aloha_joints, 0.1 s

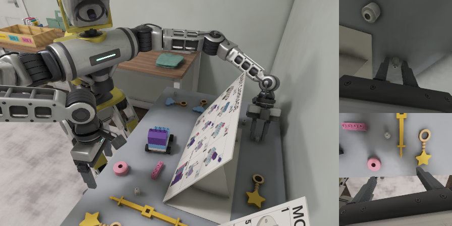R joints 123 53 -124 124 -78 74 29, 358 -210 112, 0 0 -100, 57 -82 0, 98. L joints 88 46 -108 55 -54 59 -65, 591 320 21, 21 -40 -89, 88 47 0, 30. Torso joints 308. Base. Camera 744 -332 574, -55 57 -61, 72 70 0
[1.534, 0.802, -1.891, 0.966, -0.945, 1.028, -1.127, 0.27, 2.146, 0.925, -2.172, 2.169, -1.355, 1.287, 0.499, 0.89, 0.308, 0.000, 0.000, 0.000]

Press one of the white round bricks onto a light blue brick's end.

[1.534, 0.804, -1.890, 0.965, -0.945, 1.029, -1.130, 0.00, 2.146, 0.925, -2.172, 2.169, -1.355, 1.287, 0.499, 0.89, 0.308, 0.000, 0.000, 0.000]
